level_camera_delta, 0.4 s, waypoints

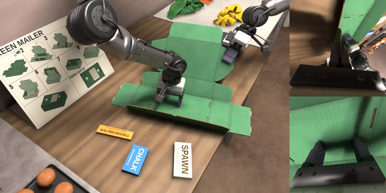R 90 657 675, 0 100 0, -95 0 30, 70. L 315 528 768, -46 82 -34, -26 -50 -83, 2. Base. Camera 1476, -1 69 73, 100 1 0

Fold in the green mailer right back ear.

R504507506500483501500 L488500537500483500498 B500500500
